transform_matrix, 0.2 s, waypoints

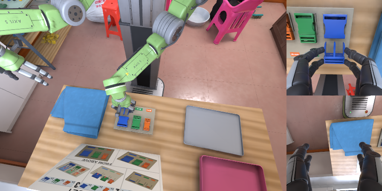R 399 -396 257, 0 0 -100, 0 100 0, 126, tips 18 -74 147, 18 74 147, -18 74 147, -18 -74 147. L 389 -2 47, 0 1 -100, 5 -100 -1, 47, tips 18 32 146, 18 -31 146, -18 -34 146, -18 34 146. Base. Camera 603 161 733, -41 -10 -91, -21 98 -2
right matrix: -1.000 0.000 -0.002 0.399 0.000 1.000 0.001 -0.396 0.002 0.001 -1.000 0.257; gripper: 0.126; thumb: 0.018 -0.074 0.147; index: 0.018 0.074 0.147; middle: -0.018 0.074 0.147; ring: -0.018 -0.074 0.147
left matrix: 0.999 0.050 0.001 0.389 0.050 -0.999 0.008 -0.002 0.002 -0.008 -1.000 0.047; gripper: 0.047; thumb: 0.018 0.032 0.146; index: 0.018 -0.031 0.146; middle: -0.018 -0.034 0.146; ring: -0.018 0.034 0.146
base: 0.000 0.000 0.000

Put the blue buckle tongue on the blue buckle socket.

right matrix: -1.000 0.000 -0.001 0.399 0.000 1.000 0.000 -0.395 0.001 0.000 -1.000 0.257
left matrix: 0.999 0.050 0.001 0.390 0.050 -0.999 0.007 -0.001 0.002 -0.007 -1.000 0.045; gripper: 0.032; thumb: 0.018 0.025 0.145; index: 0.018 -0.021 0.144; middle: -0.018 -0.021 0.144; ring: -0.018 0.021 0.144
